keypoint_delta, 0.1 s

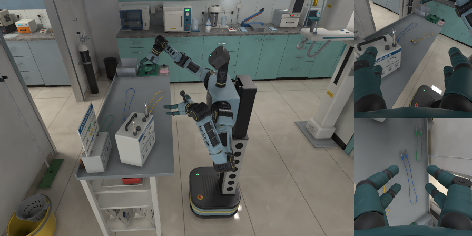R -223 635 1396, -54 83 -13, -84 -53 7, 44, tips 19 -30 131, 19 31 131, -19 31 131, -19 -31 131. L -2 631 962, -44 36 82, 84 -17 52, 112, tips 19 66 131, 19 -66 131, -19 -66 131, -19 66 131. Base. Camera 1928, 0 60 80, 100 1 0

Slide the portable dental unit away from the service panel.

R500500499504502500497497501t500500500i500500500m500500500r500500500 L500500499501501501501501501 B501558478
